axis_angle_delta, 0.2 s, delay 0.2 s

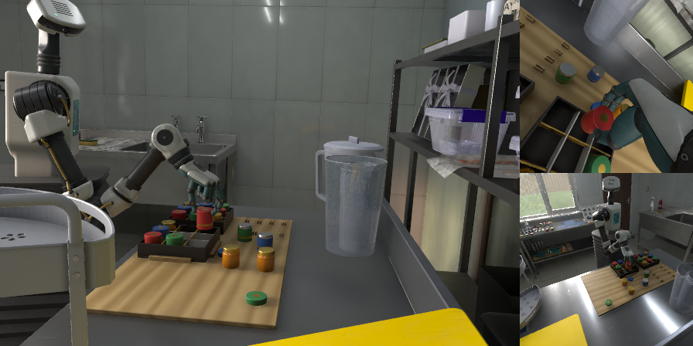R 465 -278 930, 0 -1 -100, 95 -32 1, 38, tips 15 18 124, 24 72 126, 5 72 125, -11 43 56, -22 42 51. Base. Camera 370 -1476 1253, 20 96 -18, 98 -19 3

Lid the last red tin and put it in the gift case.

position: -0.8 0.0 -1.4; rotation: 0.39 0.71 0.59 1.2; gripper: 2.3; thumb: 0.1 2.0 -0.4; index: -0.1 -1.0 -0.2; middle: 0.0 -0.9 -0.2; ring: 0.0 0.0 0.0; little: 0.0 0.0 0.0
base: 0.0 0.0 0.0
